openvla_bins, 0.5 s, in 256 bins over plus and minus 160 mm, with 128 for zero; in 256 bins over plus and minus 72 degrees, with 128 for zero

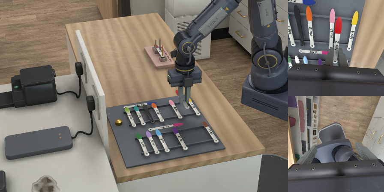R 551 -446 2060, 2 85 52, 86 -28 42, 110. L 143 13 1717, 3 85 52, 97 -16 21, 11. Base. Camera 1000, -2 -85 -53

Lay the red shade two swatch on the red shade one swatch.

128 128 128 128 128 128 255 114 70 201 128 128 128 19 128 128 128
